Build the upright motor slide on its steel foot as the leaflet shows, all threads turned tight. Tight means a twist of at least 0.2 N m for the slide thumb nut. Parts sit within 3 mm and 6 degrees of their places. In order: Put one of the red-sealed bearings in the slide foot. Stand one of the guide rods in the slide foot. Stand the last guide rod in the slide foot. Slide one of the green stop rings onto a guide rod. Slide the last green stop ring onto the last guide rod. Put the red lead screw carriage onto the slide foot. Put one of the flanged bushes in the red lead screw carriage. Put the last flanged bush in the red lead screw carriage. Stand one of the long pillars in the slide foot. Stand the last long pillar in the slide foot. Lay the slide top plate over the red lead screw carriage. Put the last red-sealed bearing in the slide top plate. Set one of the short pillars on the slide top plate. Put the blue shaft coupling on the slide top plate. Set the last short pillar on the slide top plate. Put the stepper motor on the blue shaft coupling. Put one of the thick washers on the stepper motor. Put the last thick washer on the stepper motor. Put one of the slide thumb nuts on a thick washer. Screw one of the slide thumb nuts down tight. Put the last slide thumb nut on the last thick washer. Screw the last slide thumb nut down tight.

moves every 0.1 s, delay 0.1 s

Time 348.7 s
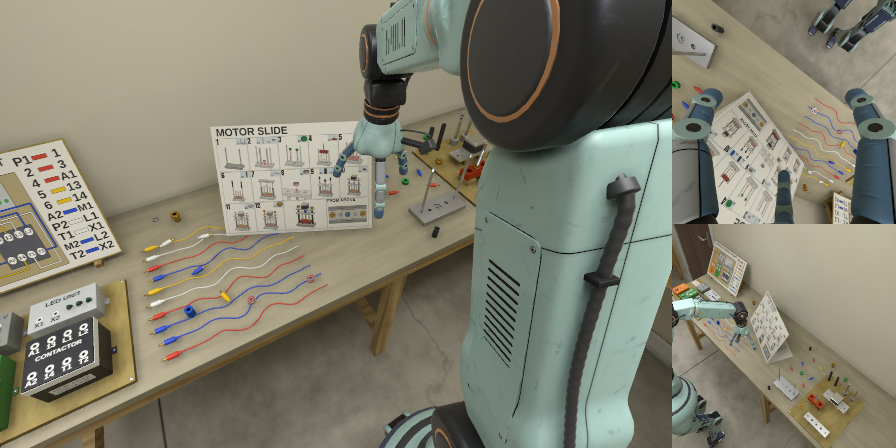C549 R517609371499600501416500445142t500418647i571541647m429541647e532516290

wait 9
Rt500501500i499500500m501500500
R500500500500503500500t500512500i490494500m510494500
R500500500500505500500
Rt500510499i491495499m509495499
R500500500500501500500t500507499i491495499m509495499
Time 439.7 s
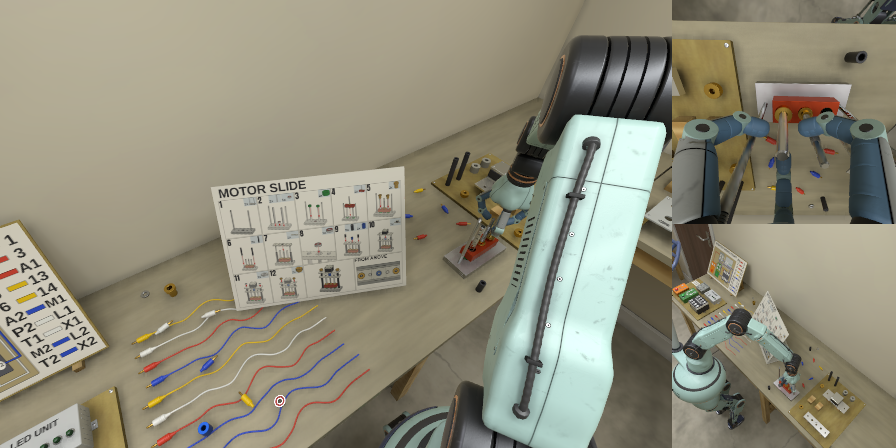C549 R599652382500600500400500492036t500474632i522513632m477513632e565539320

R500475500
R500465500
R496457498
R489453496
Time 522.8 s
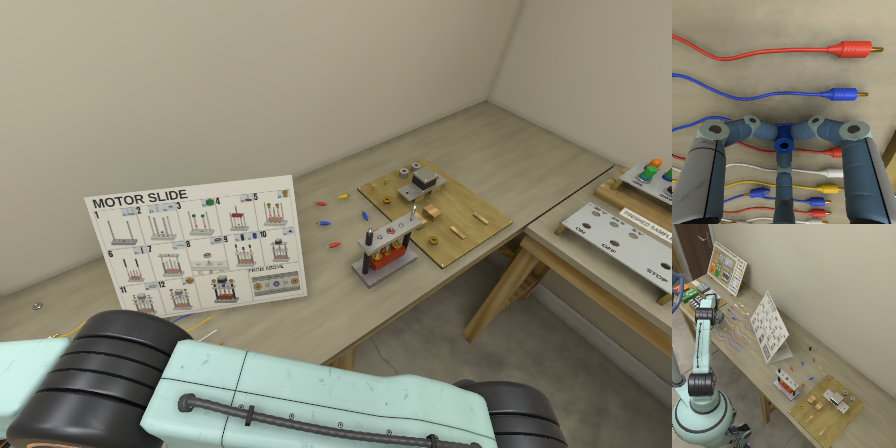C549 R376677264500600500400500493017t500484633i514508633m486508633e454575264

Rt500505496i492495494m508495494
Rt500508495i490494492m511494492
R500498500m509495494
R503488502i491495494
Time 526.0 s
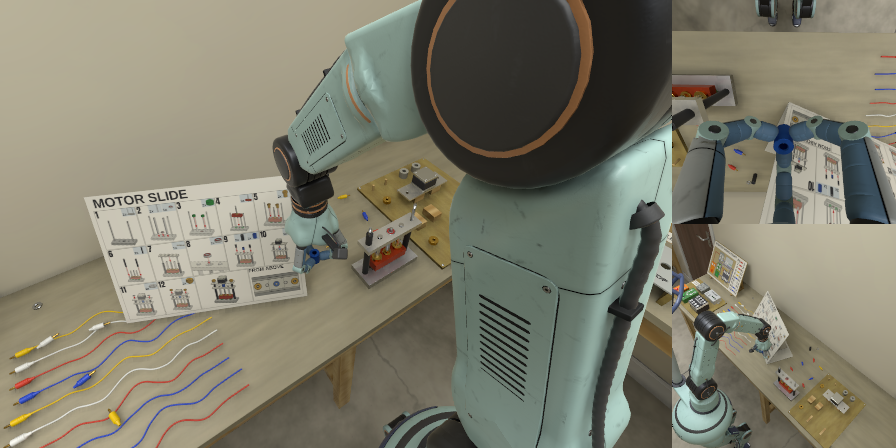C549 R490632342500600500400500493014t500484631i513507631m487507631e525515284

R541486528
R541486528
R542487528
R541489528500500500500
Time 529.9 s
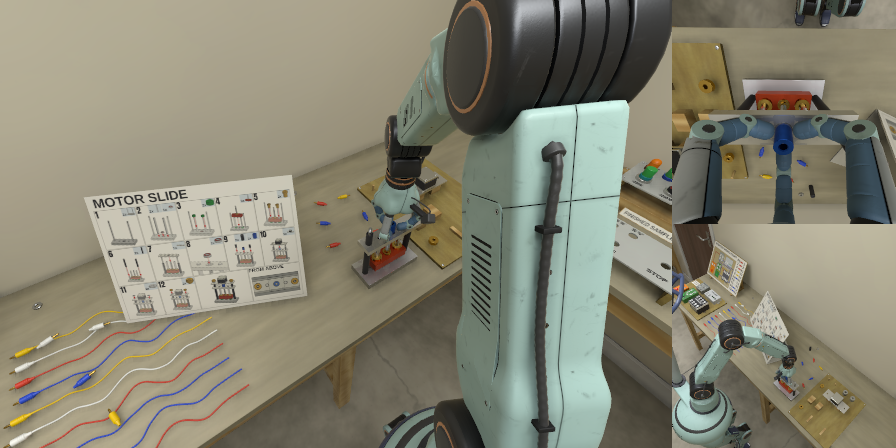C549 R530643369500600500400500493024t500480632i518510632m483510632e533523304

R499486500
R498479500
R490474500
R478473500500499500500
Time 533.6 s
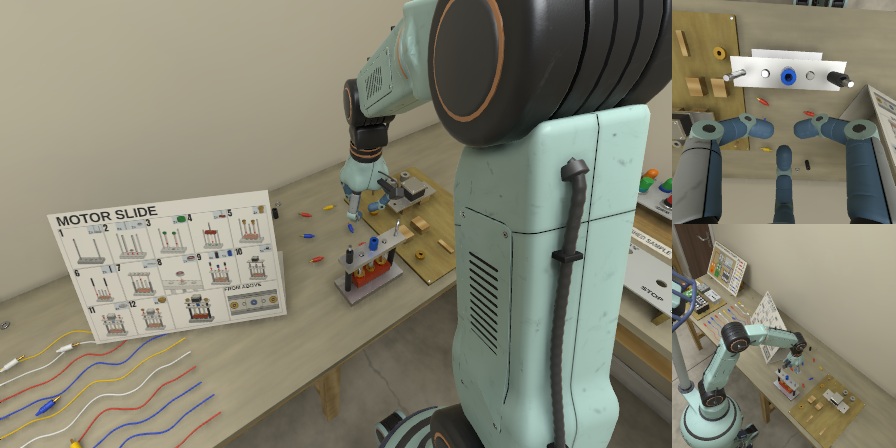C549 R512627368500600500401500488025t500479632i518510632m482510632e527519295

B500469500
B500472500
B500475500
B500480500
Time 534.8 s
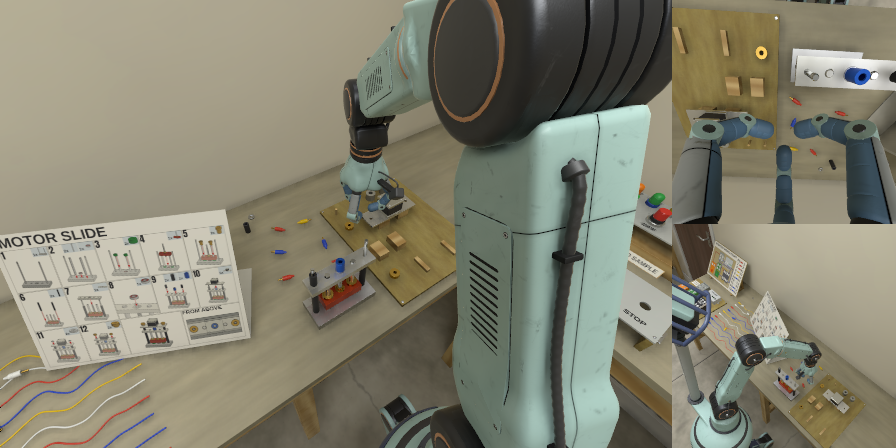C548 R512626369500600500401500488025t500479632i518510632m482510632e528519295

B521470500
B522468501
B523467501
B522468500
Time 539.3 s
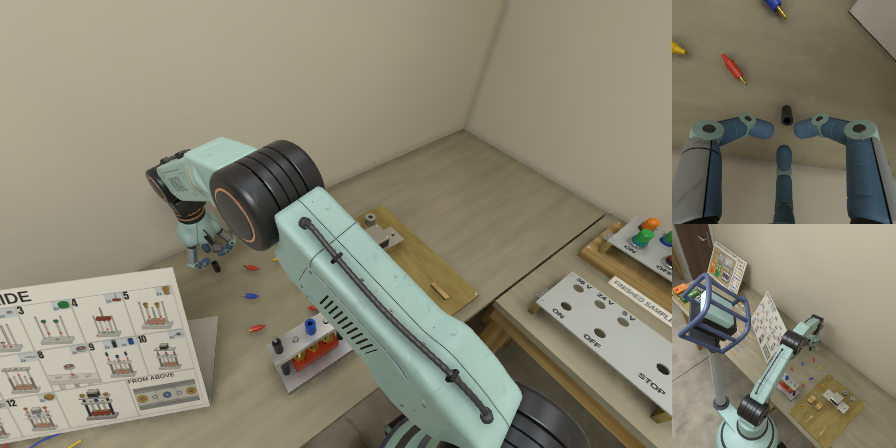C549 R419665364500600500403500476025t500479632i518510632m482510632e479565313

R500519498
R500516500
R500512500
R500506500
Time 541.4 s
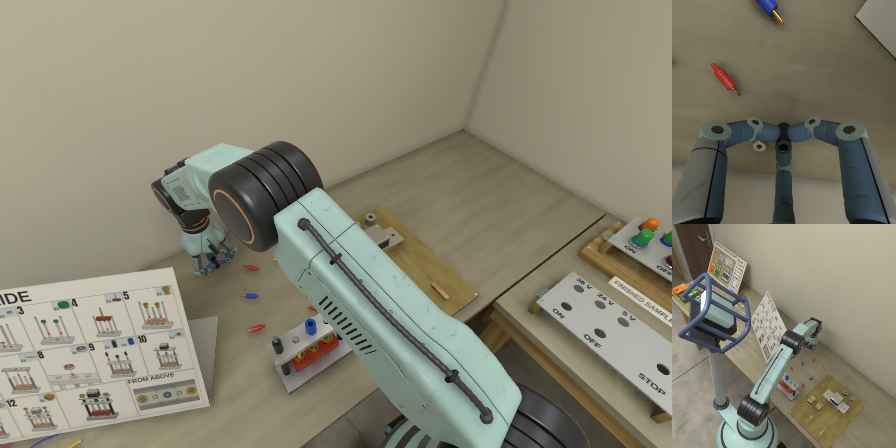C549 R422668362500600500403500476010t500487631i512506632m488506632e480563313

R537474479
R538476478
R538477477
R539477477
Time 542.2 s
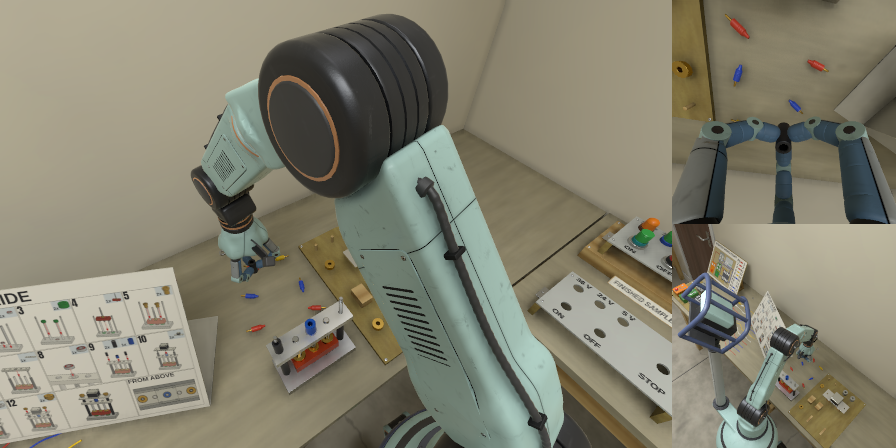C549 R454647343499600501403499476010t500487631i512506632m488506632e503529297

R538477478
R538477477
R539477477
R539477478
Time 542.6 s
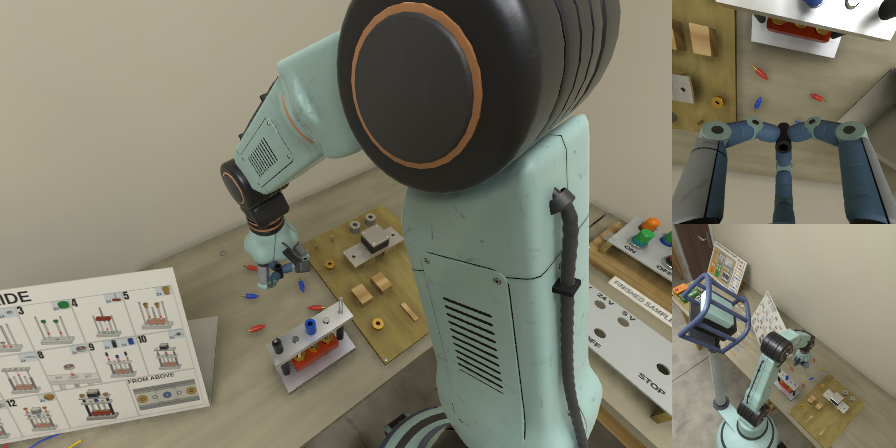C549 R471637334499600501403500476010t500487631i512506632m488506632e518518286

R538476478
R537477478
R538477479
R533484482
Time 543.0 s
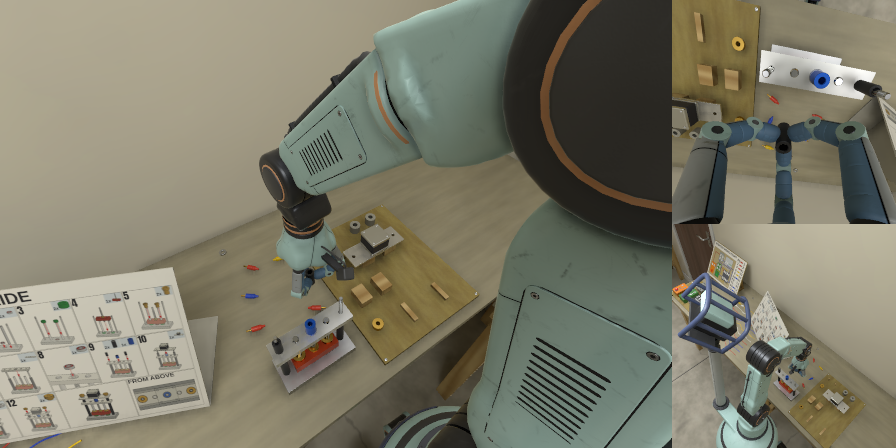C549 R488627324499600501403500476010t500487631i512506632m488506632e532511270

R523496487
R513503493
R505503497
hold
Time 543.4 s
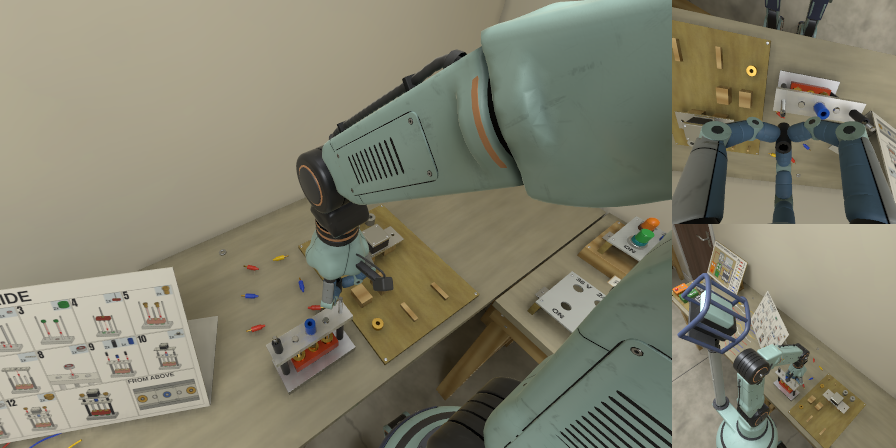C549 R499623318500600500403500476010t500487631i512506632m488506632e540509261

R500500500
hold
hold
R501506499
R502511498
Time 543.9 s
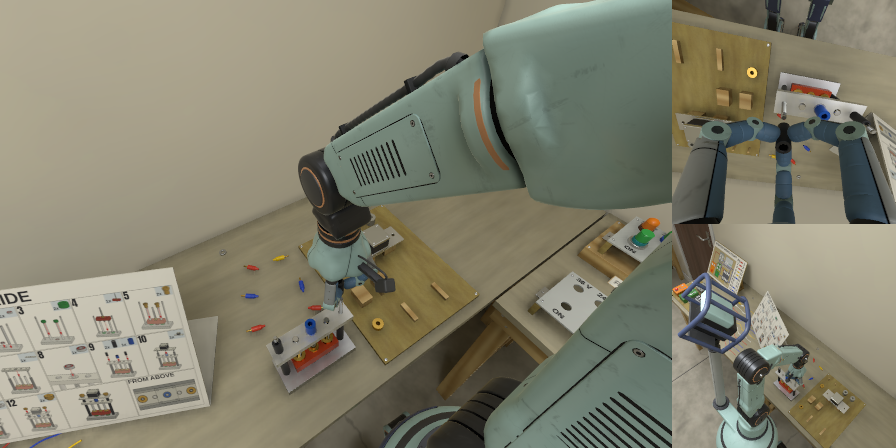C549 R500624318500600500403500476010t500487631i512506632m488506632e540509261

R502511499
R501508500
R500507500
R500506500
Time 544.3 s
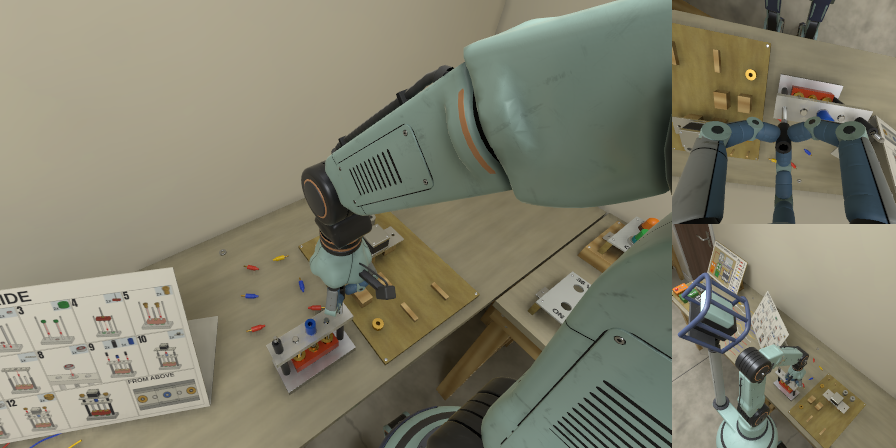C549 R500628317500600500403500476010t500487631i512506632m488506632e538509263

R500504500
hold
hold
hold
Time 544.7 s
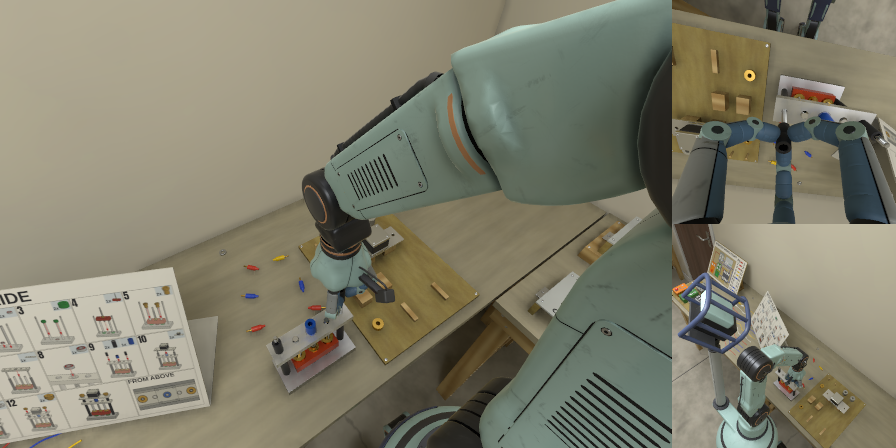C549 R500630317500600500403500476010t500487631i512506632m488506632e537509264

R500508500
R500517500m509494493
R500521500
R500522500
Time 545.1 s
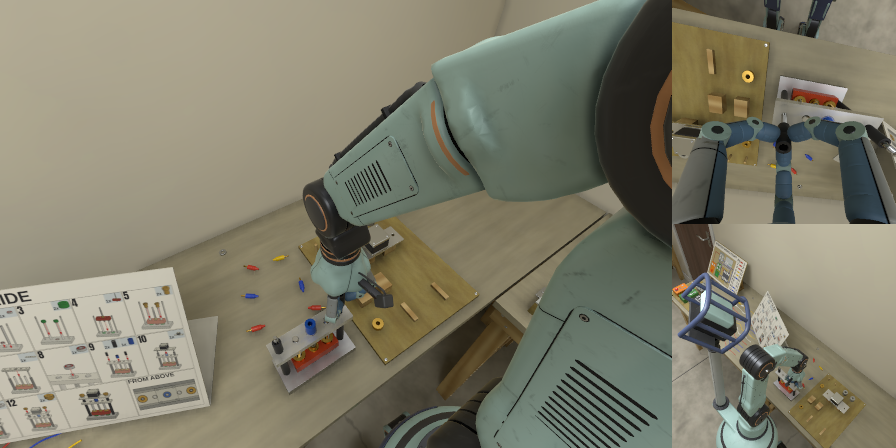C549 R500634317500600500403500476010t500487631i512506632m488506632e536510266

R500518500
R500512500
R500506500
hold
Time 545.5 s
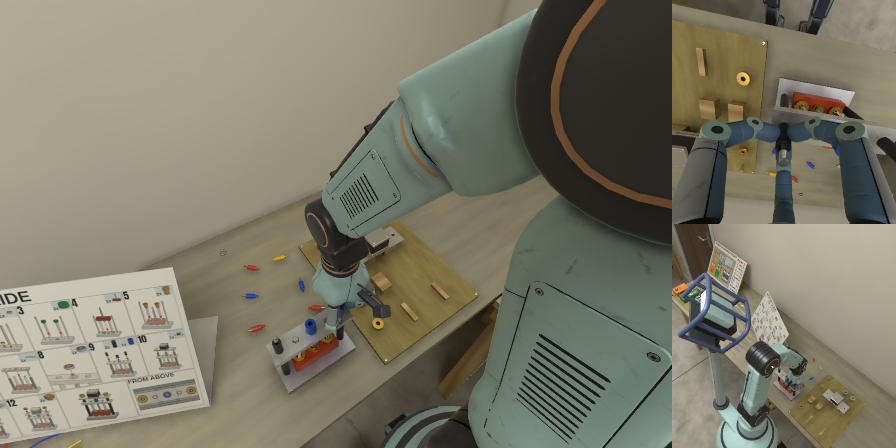C549 R500641317500600500403500476010t500487631i512506632m488506632e532511272

R500501500
hold
Rt500505497i494496496m507495495
Rt500502499i498498499m502498499
Rt500499500i501501500m499501500
Rt500497500i503502500m497502500
Rt500496500i503502500m497502500
hold
Rm498501500
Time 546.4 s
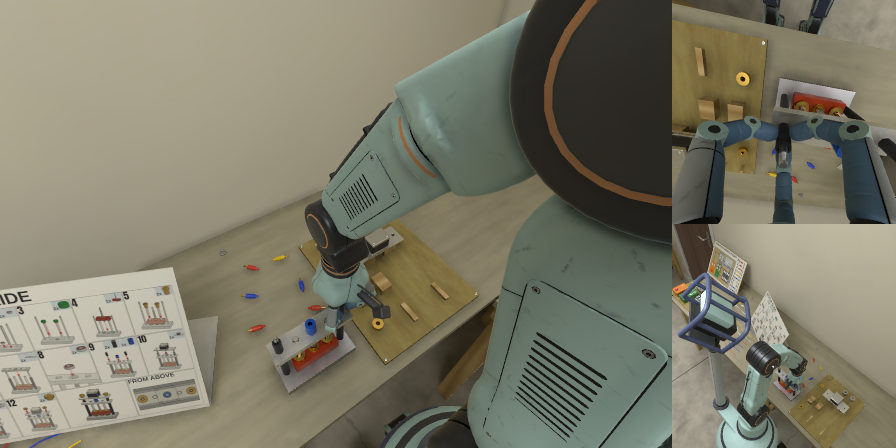C549 R500642317500600500403500476016t500484631i514508632m486508632e531511272

Rt500499501i501501501
R500499500m499501501
R500493500
R500486500i501501500
R501475503500501500500
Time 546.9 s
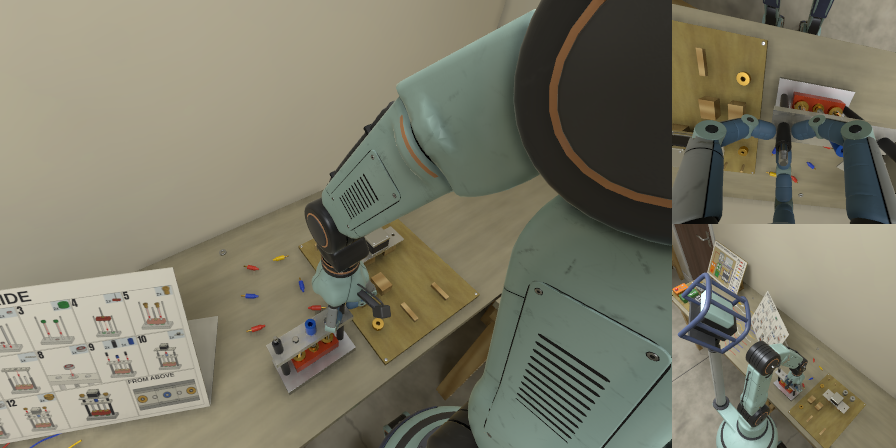C549 R500640317500600500403500476021t500481632i516509633m484509632e532511271

R502467508500504500500
R506473518500510500500
R509484529500516500500
R510497535500519500500
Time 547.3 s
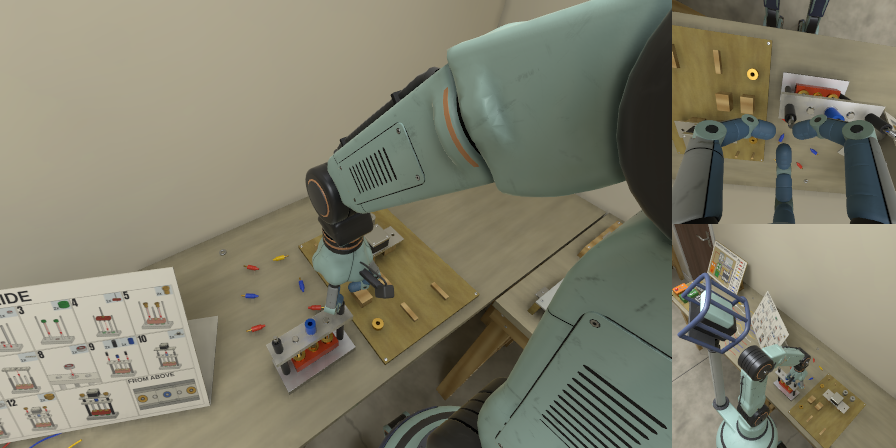C548 R501629321500600500401500483021t500481633i516510632m484509633e536510265

R510506535500519500500
R511509534500519500500
R511509534500518499500
R510509535501519499500
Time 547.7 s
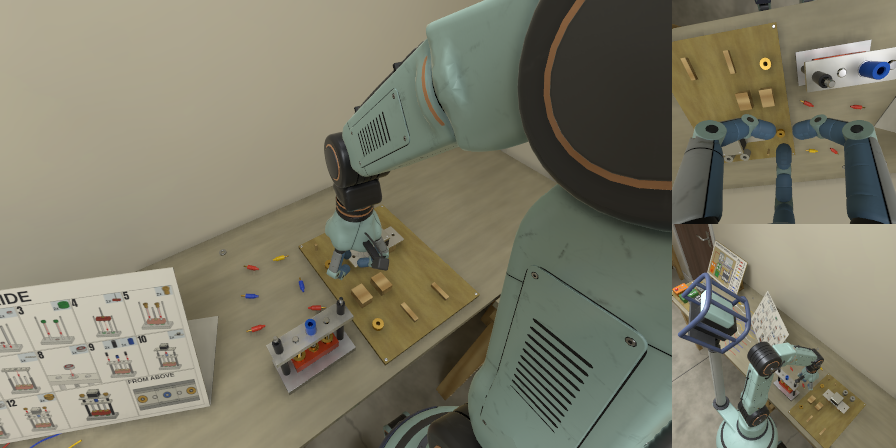C549 R506629336499600500401499512021t500481633i516510632m484509633e532512275

R510509535501519500500
R511508534501518500500
R511509534501519499500
R510509534501519499500
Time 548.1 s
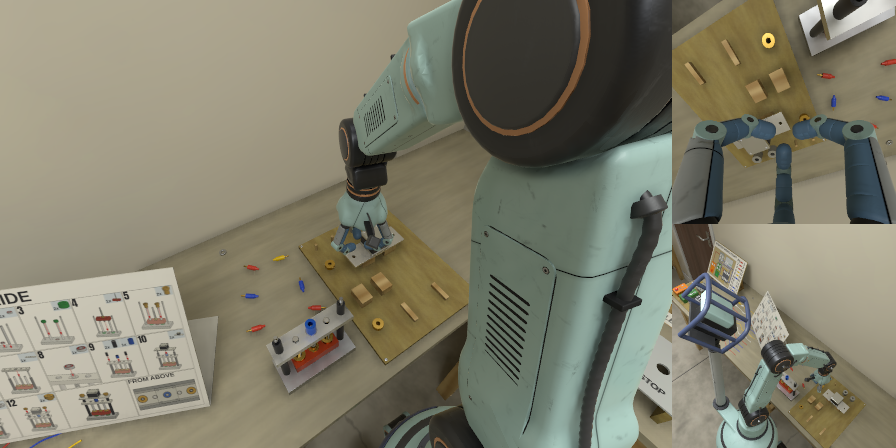C549 R511633352500600500408500539021t500481633i516510632m484509633e529516287

R510509534501519500500
R511509535501519500500
R511509535500518500500
R511510534500518500500
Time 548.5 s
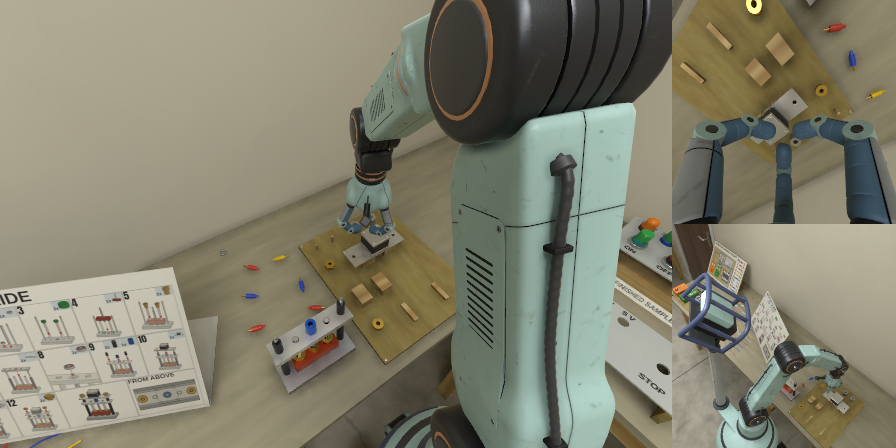C549 R515637367500600500423500564021t500481633i516510632m484509633e529521300

R510512532501518500500
R507518525501514500500
R505523515501508500500
R502516506501504500500
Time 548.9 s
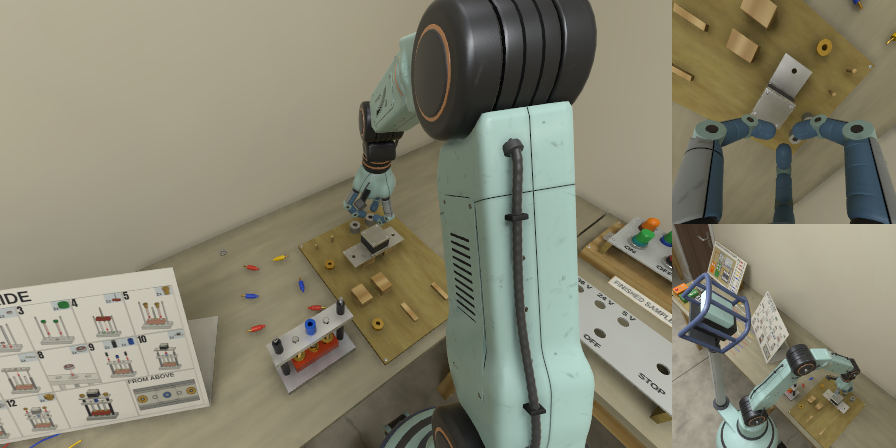C549 R519643380500600499442500581021t500481633i516510632m484509633e529529311

R500506502
R500500500
hold
hold
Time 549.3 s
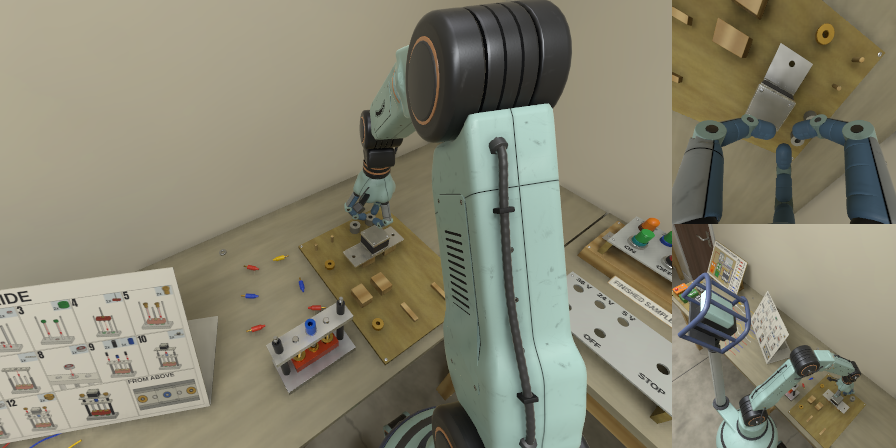C549 R520647382500600500445500583021t500481633i516510632m484509633e529531314

hold
Rt500477508i498499504m501499504
Rt500470511
Rt500470509i499499504m501500504
Rt500480504i502501505m498501505
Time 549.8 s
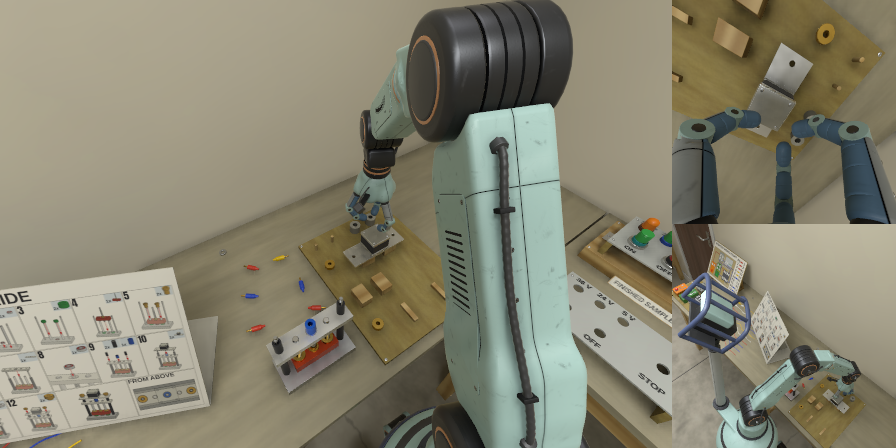C549 R520647382500600500445500583036t500458642i515509636m484509636e529531314

Ri503502505m497502505
Ri504502505m496502505
Rt500498500i505503504m495503504
Rt500497501i505503504m495503504
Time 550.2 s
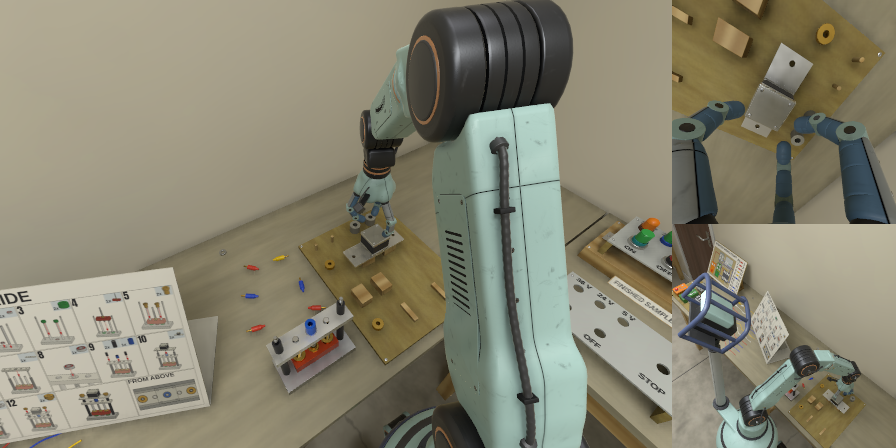C549 R520647382500600500445500583051t500443644i519511642m481511642e529531314

Rt500495502i505503504m495503504
Rt500492502
Rm499501501
hold
R500502500
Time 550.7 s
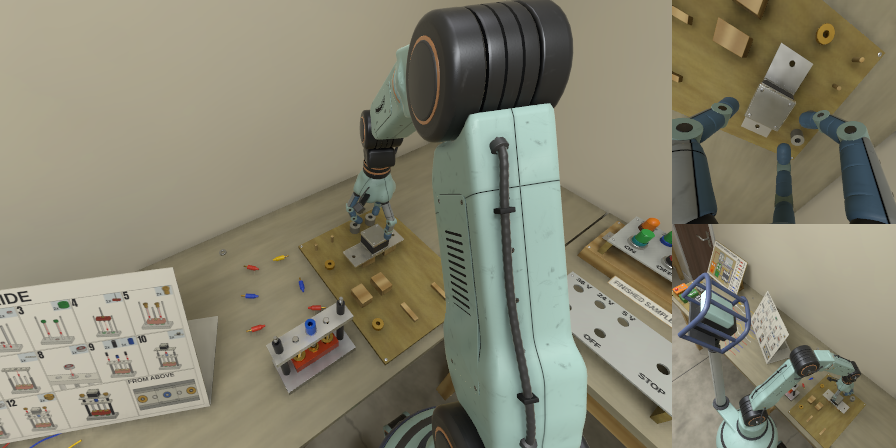C549 R520647382500600500445500583065t500435647i525514647m475514647e529531314

R500509500
R500518500
R500523500
R500522500
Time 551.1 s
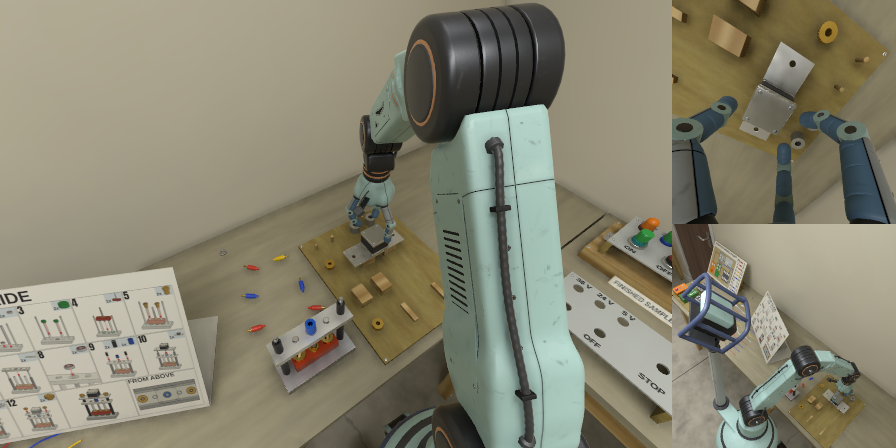C549 R520651382500600500445500583066t500434647i525514647m475514646e529533316

R500518499
R500513499
R500507499
R500502500
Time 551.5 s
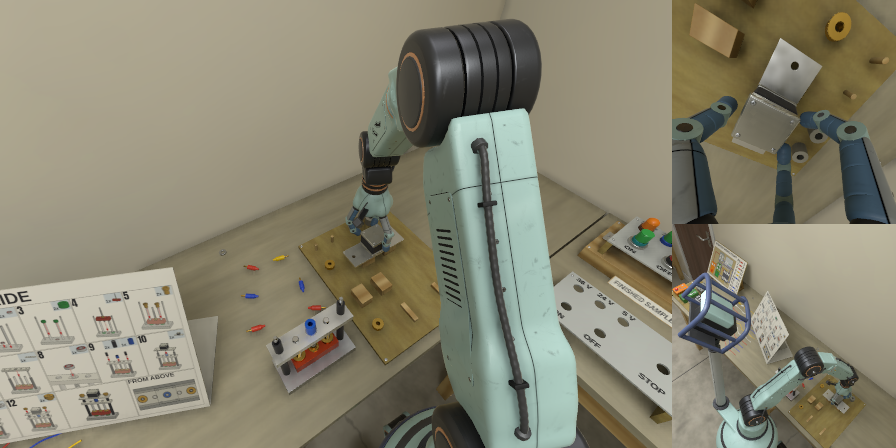C549 R520659382500600500445500583066t500434647i525514647m475514646e528536320

hold
hold
Rt500526500i495497500m505497500
Rt500525502
Rt500516504
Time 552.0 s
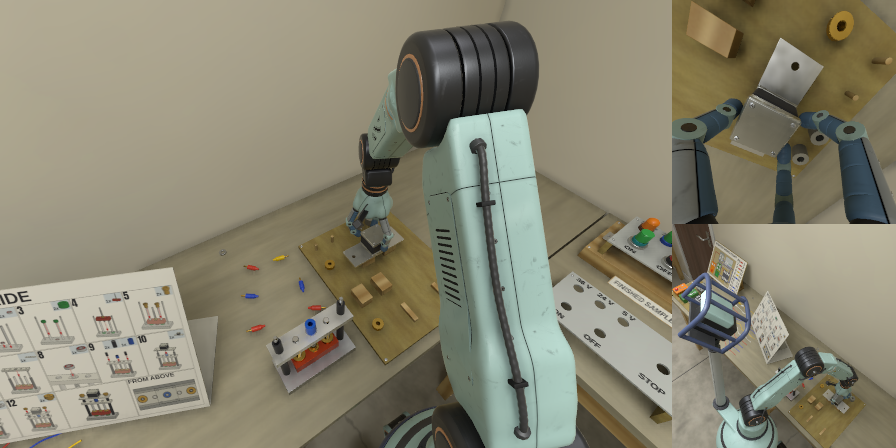C549 R520660382500600500445500583056t500445648i523513647m477513647e528537320

Rt500510505i496496500m504496500
Rt500510504i493492498m506492498
Rt500515503i491489497m508489497
Rt500518501i490487494m509486495
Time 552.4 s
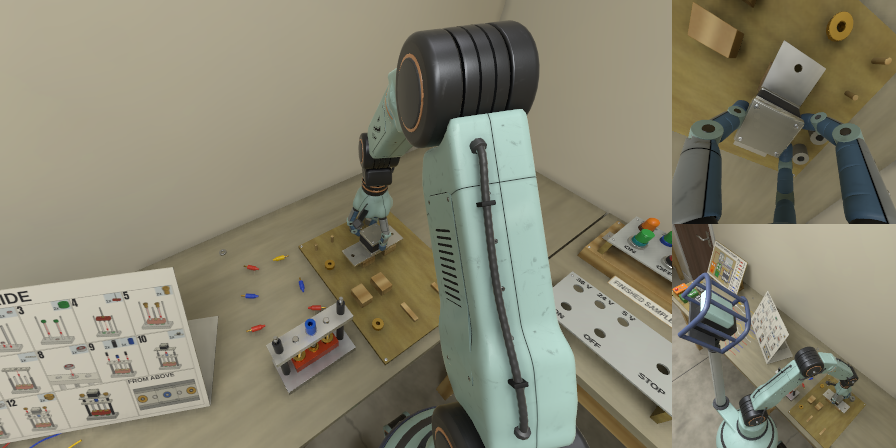C549 R520659382500600500445500583053t500447653i521515648m479515648e528536320

Ri490485493m509484493
Ri492483493m509482493
R500502500
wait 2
R500496500
R500488500
R499476498
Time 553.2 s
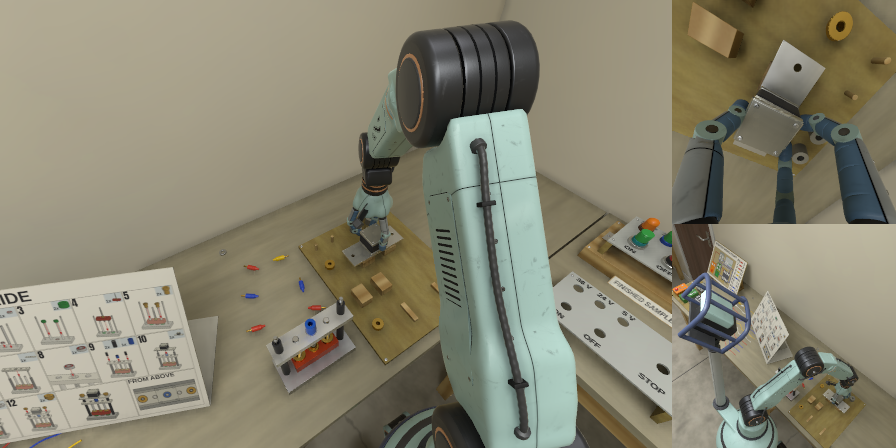C549 R520659382500600500445500583051t500446654i519513647m481513647e528536320

R496465493
R489458483
R482459474
R477467467500500500500
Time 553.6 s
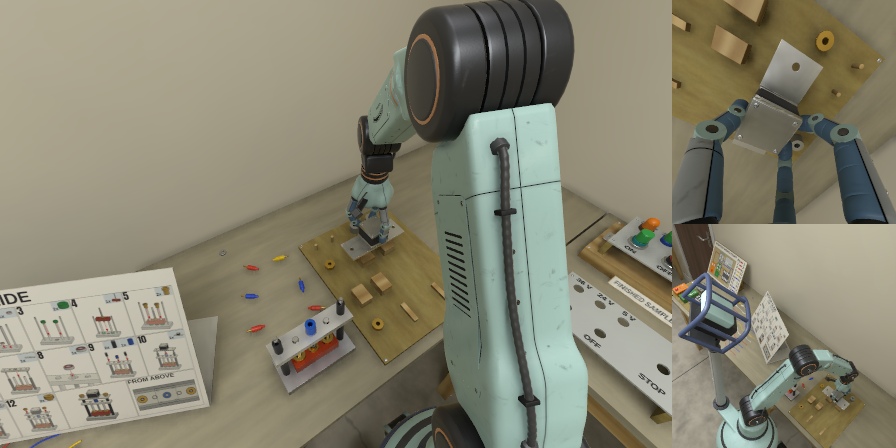C549 R517646378499600501445499583050t500446654i519512647m482512647e528529311

R474474463
R473476462500500500500
R474477461
R474477461500499500500
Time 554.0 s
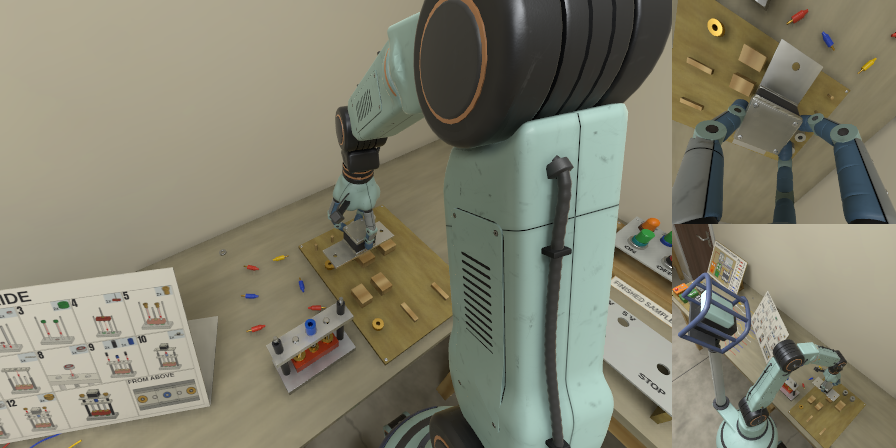C549 R507634363499600502445498583050t500446654i519512647m482512647e527519295

R474477462
R474476462499500501500
R473476461499500501500
R473476462500500501500
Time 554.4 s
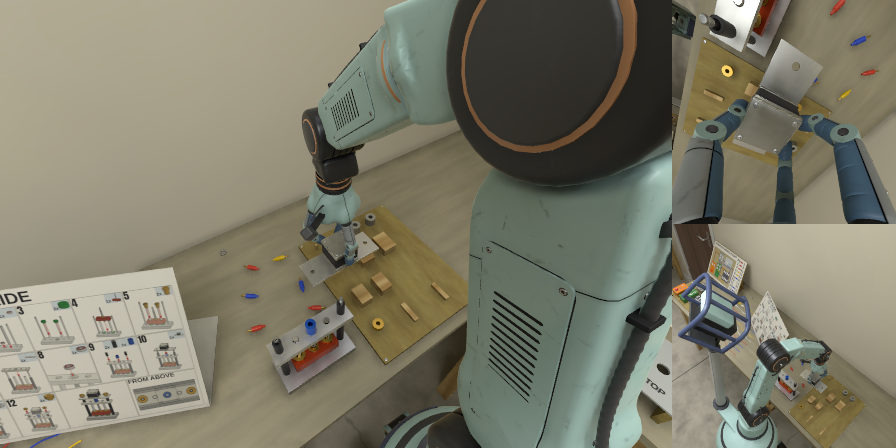C549 R496625346499600503444497583050t500446654i519512647m482512647e529513280

R473477462
R474477462
R475479464500500500500
R480492473
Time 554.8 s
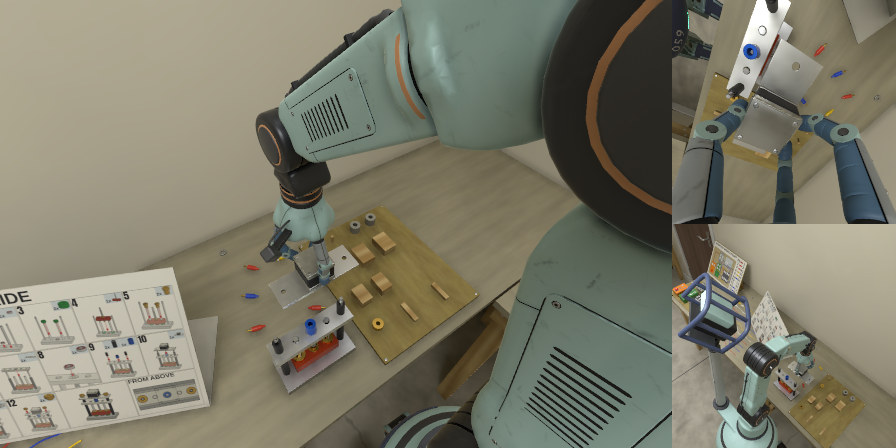C549 R484616329498600504444496583050t500446654i519512647m482512647e534510269

R487505483
R494506492
R498501497
hold
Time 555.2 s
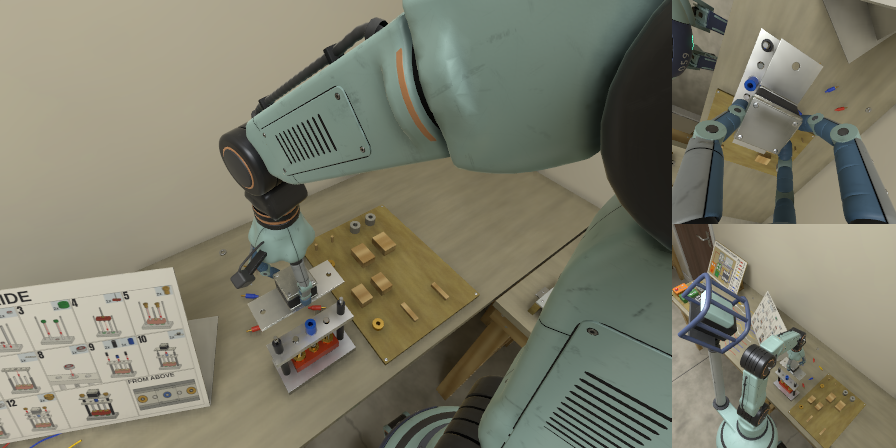C549 R478616321498600504445495583050t500446654i519512647m482512647e535510267

R500498500
R500498500499500500500
hold
R501498499
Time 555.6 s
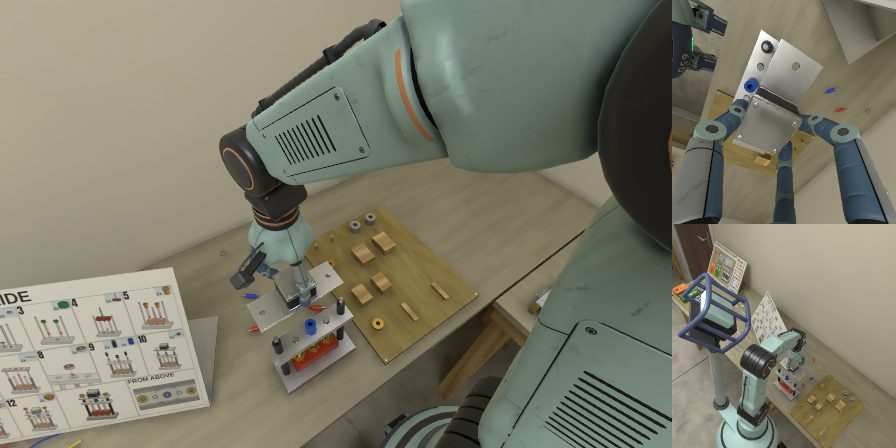C549 R478616320497600504445495583050t500446654i519512647m482512647e535510267

R504499494
R508501489499500500500
R510501486498500499500
R510501485
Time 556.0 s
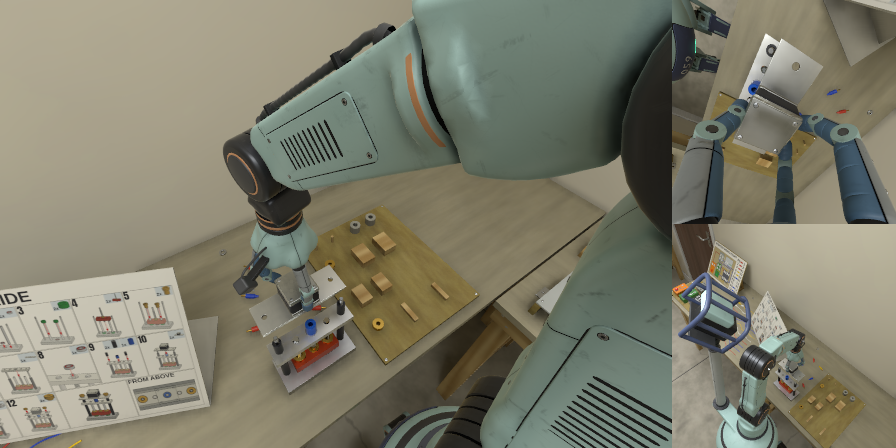C549 R480617318497600503445496583050t500446654i519512647m482512647e536510265

R509501487
R507501489
R504502494
R502503498
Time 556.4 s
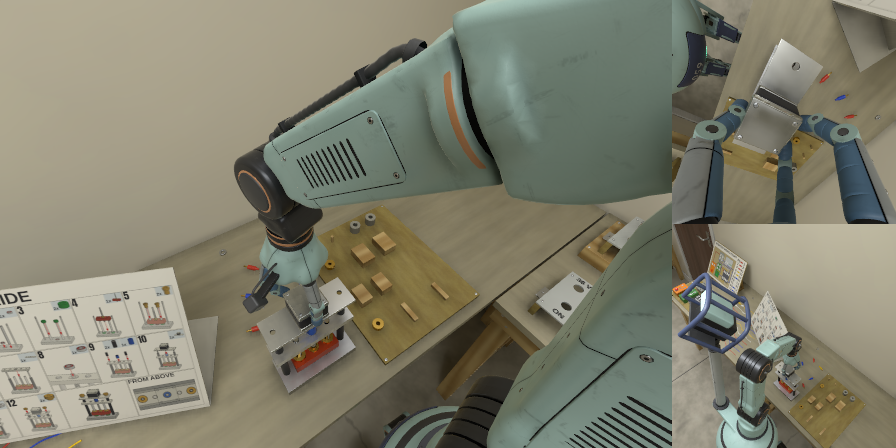C549 R483618312498600502445497583050t500446654i519512647m482512647e540509262

R500504500
R500504500499500500500
hold
hold
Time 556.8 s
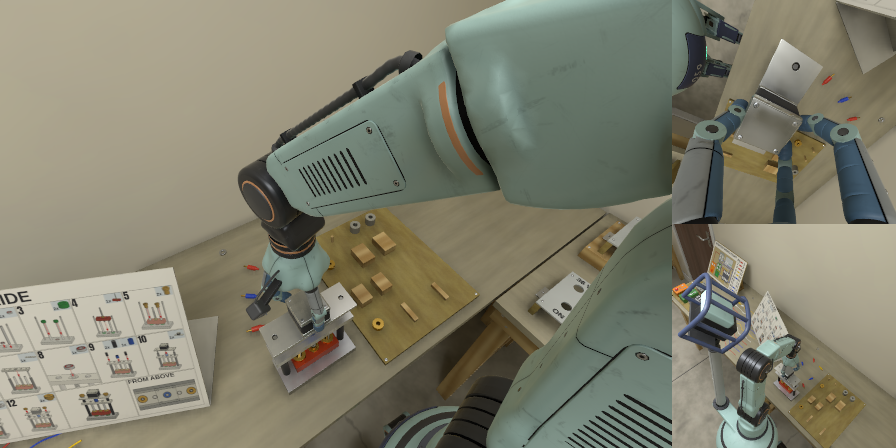C549 R484621312498600502445497583050t500446654i519512647m482512647e539509263

hold
R500503500
R500507500
R500507500
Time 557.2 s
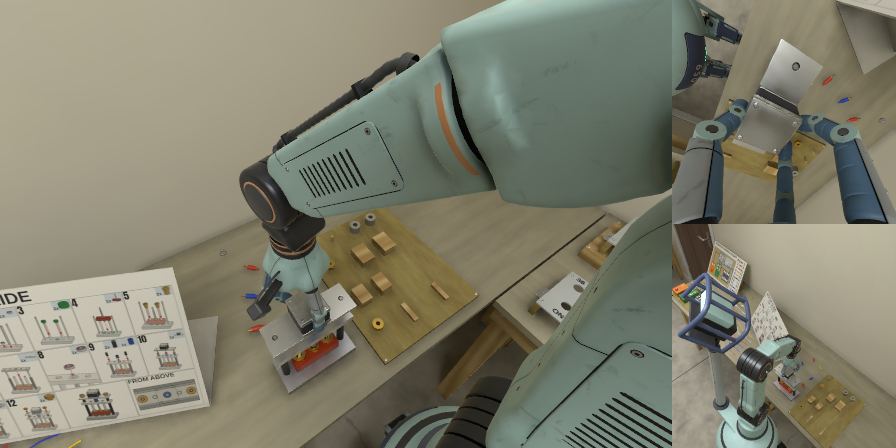C549 R484622312498600502445497583050t500446654i519512647m482512647e538509264

R500504500
R500501500
hold
hold
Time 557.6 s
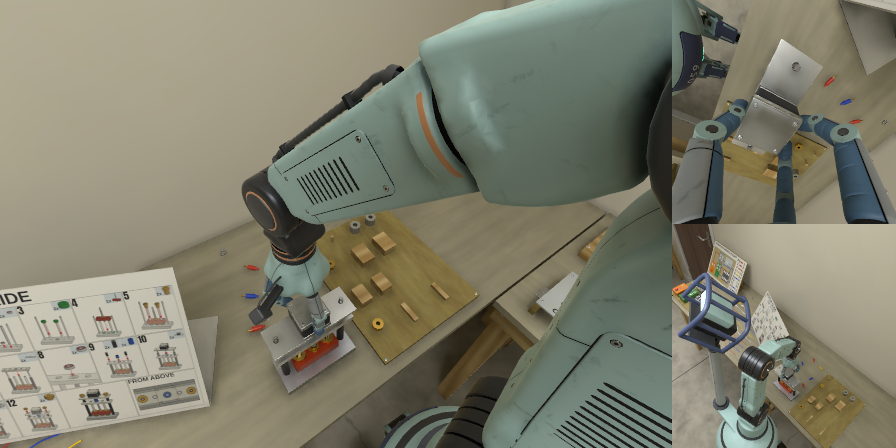C549 R484625312498600502445497583050t500446654i519512647m482512647e537510265

Rt500477494i510506500m490506500
Rt500472493i509505499m491504499
Rt500472492i508504498m492504498
R500502499t500480491i511506499m490506499
Rt500502498i511506501m489506501
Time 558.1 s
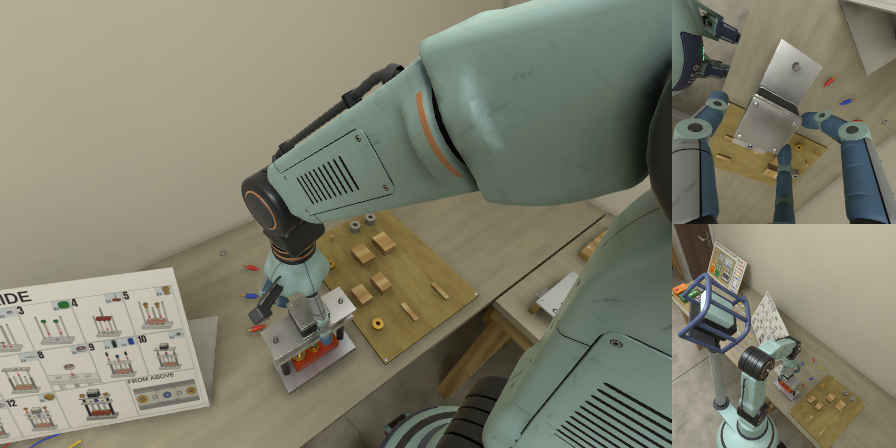C549 R484624312498600502445498583077t500420647i526516646m474515646e537510265

R500501500t500512501i508504501m491504501
Rt500516503m496502501
Rt500511501
Rt500506501
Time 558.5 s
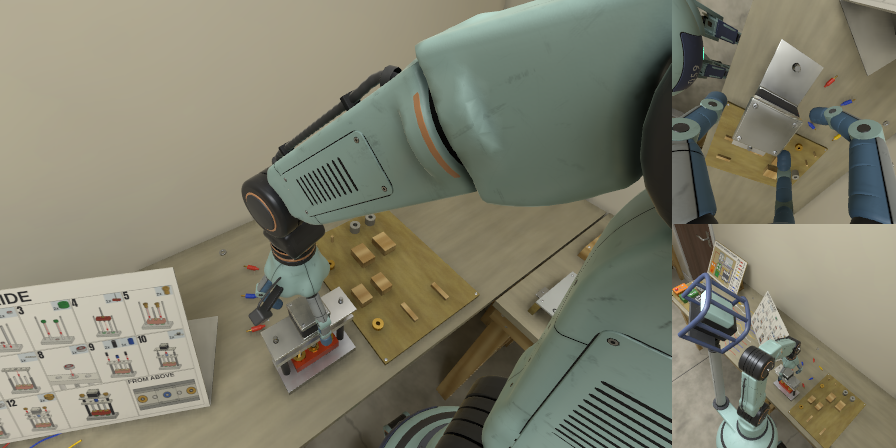C549 R484625312498600502445498583088t500426646i535521646m465520647e537510265

hold
hold
R500490500t500501500
R500479500
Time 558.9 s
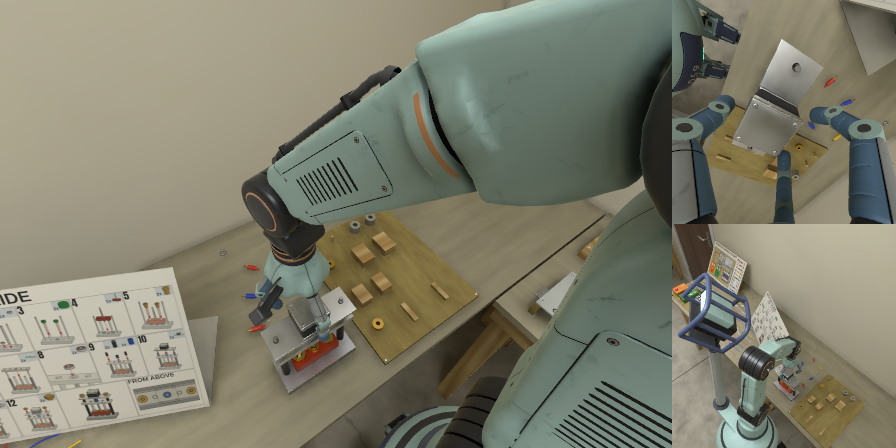C549 R484625312498600502445498583084t500432647i536521646m464521647e537510265

R500475500
R501477500
R500486500
hold
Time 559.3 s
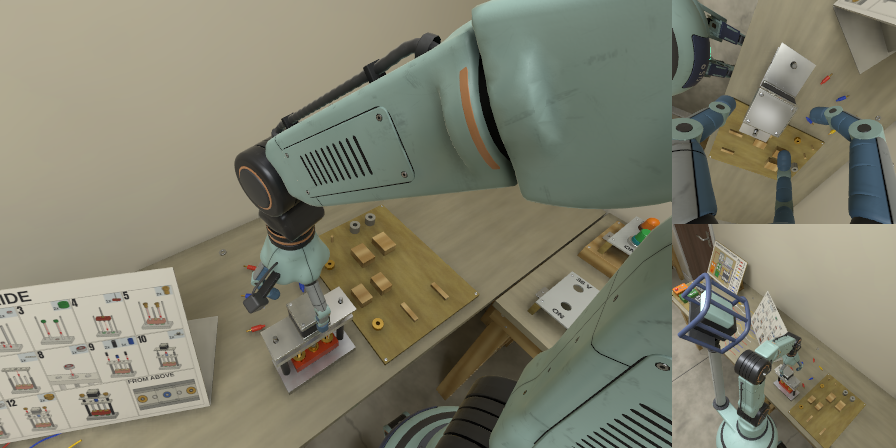C549 R484615312498600502444497583084t500433647i536521646m464521647e541509261

hold
hold
R495490505t500512500i497498493m503498493
R489483512500499500500t500520500i492495487m508495486
